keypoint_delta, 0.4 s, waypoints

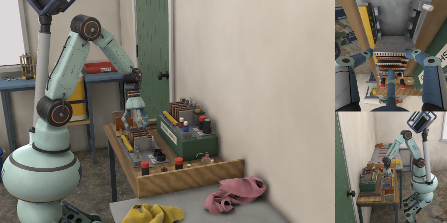R -155 689 1758, 9 96 -28, 98 -14 -15, 67, tips 0 -51 147, 37 21 146, -27 15 145. Base. Camera 782, 0 33 94, 100 1 0

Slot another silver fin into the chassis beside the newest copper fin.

R499510500515498497485502502t500508499i493490498m499500500
